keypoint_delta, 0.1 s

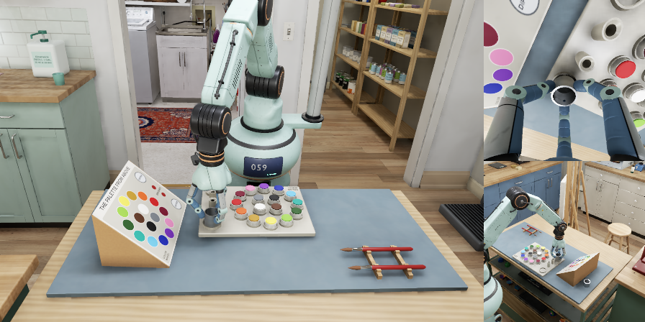R -61 528 735, 0 100 0, 100 0 5, 34, tips 0 -25 146, 21 12 146, -22 12 146. Base. Camera 591, 1 45 89, 100 -3 0

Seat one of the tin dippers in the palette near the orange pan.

R500505500515500501485500499t500509496i488493495m513493494 B500500500
